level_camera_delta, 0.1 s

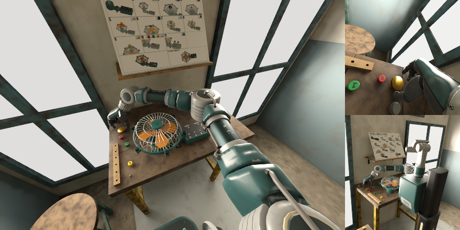R -294 462 434, -2 100 0, -100 -2 -1, 37, tips 15 11 124, 15 83 126, 6 43 74, -10 40 66, -22 39 60. Base. Head -21 43. Camera 497, -1 66 75, 100 2 0

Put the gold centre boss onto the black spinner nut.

R499502504500499499501t500500500i500500500m500500500r500500500l501500499 B500500500
